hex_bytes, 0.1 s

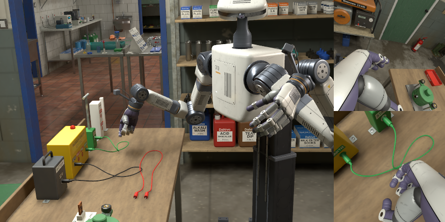R -241 675 1861, -24 72 -65, -33 57 75, 13, tips 17 27 106, 17 67 108, 7 43 74, -10 40 66, -21 39 60. L 217 356 1099, -84 52 13, 8 -11 99, 96, tips 15 12 123, 21 -106 124, 4 -106 125, -13 -107 122, -28 -104 102. Base. Camera 782, -1 29 96, 100 4 0

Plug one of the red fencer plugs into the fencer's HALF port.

7D67188908037DE6E7DBA800800800800800800800800800800800800800800800800800800800800800000800800800800800800800800800800800800800800800800800800
